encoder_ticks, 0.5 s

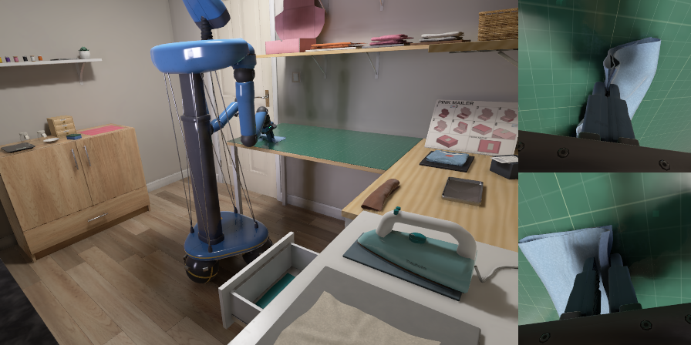R joints -24 -5 120 -9 -96 -66, 443 -94 818, 37 -1 -93, -93 5 -37, 15. L joints -17 0 127 5 -107 -73, 448 87 876, 30 -17 -94, 95 0 31, 3. Torso joints 624. Base. Camera -1195 -1413 1380, 70 62 -36, 65 -76 -6
1775,1990,3418,1940,960,1302,15,1860,2047,3490,2103,835,1219,3,624,0,0,2048

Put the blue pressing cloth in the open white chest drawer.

1796,1980,3427,1946,964,1283,15,1859,2047,3491,2103,835,1219,0,624,0,0,2048
